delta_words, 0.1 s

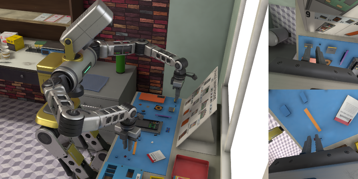R -12 953 1026, 1 100 0, 87 0 -50, 14. L 272 939 1449, 0 100 0, -33 0 -94, 17. Base. Camera 994, 1 53 85, 100 -2 0

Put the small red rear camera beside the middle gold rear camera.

R left 11 down 14 near 22 cw 3 L right 0 B500500500
